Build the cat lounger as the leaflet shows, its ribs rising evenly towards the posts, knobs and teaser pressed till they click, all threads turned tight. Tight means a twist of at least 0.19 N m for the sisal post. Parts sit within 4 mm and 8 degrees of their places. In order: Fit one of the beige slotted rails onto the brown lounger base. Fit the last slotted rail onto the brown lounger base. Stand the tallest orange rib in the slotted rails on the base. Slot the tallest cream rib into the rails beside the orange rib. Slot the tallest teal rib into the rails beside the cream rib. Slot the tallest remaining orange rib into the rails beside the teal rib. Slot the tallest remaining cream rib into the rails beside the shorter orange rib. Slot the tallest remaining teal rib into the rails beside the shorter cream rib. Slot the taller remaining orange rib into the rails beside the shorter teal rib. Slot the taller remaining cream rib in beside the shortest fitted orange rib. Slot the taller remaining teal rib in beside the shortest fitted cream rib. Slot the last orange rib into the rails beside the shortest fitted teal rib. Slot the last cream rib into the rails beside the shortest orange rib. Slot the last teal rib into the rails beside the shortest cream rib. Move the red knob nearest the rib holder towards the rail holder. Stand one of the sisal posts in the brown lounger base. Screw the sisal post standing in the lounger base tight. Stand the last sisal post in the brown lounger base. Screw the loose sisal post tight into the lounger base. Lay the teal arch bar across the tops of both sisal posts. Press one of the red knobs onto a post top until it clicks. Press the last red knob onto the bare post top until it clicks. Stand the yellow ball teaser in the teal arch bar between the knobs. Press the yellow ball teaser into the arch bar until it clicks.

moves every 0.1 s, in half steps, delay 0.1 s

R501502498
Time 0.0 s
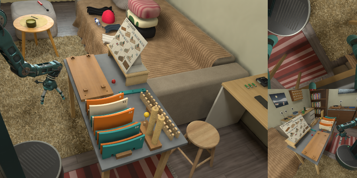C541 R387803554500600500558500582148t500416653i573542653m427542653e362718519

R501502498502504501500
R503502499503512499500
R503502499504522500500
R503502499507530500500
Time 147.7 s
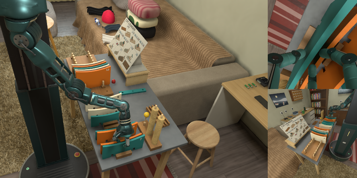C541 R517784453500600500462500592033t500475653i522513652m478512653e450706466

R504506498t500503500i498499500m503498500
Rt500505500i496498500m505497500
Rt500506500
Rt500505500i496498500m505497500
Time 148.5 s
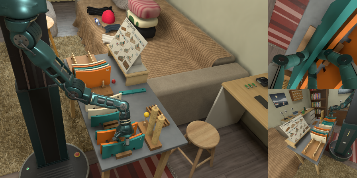C541 R517784453500600500462500592018t500483654i516509653m485509654e450706466

Rt500500499i501500500m507496499
hold
Rt500501500m506496499
Rm507496499
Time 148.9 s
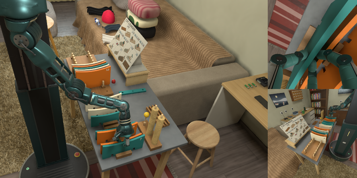C541 R517784453500600500462500592017t500480653i516509653m490506654e450706466

Rt500510496i490494495m511493493
Rt500518491i480489488m520488485
Rt500524487i475486483m526485478
Rt500524487i483490489m524486480
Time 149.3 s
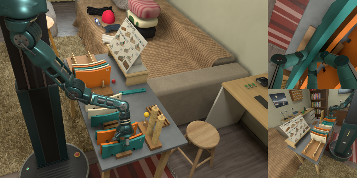C541 R517784453500600500462500592006t500481653i507504648m494503652e450706466

Ri486492491
Ri487492491m522486482
Ri487492491m522486482
R505502499i487492491m522486482
R505488499i487492491m522486482
R504472498i487492491m521485482
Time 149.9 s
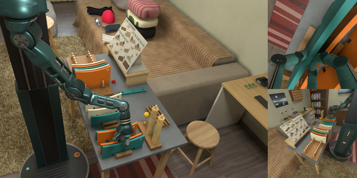C541 R517784453500600500462500592005t500481653i506504648m494503651e450706466

R504458498i487492491m521485482
R501448498i487492491m521485482
R503434499i488492491m521485482
R504422498500500500500i484491488m523487481
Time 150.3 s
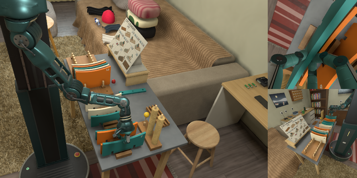C541 R517775453500600500462500592005t500481653i506504648m495503651e447707466

R504410498498500499500
R502398497
R503392499
R504390498
